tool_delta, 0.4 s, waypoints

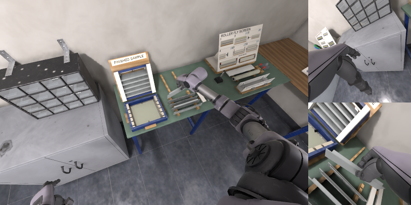R 187 753 591, 6 100 -5, -55 7 83, 0, tips 15 40 123, 21 52 125, 5 52 124, -12 42 57, -28 40 51. L -378 671 -27, 0 100 0, 74 0 -67, 96, tips 15 12 123, 26 -105 124, 5 -106 125, -16 -106 122, -40 -102 103. Base. Head -48 58. Camera 887, 0 85 53, 100 0 0

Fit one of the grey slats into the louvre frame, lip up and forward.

R542484497510494447500t503521491i499488494m500490495r500500499l500500500 L500500500 B500500500 E501500
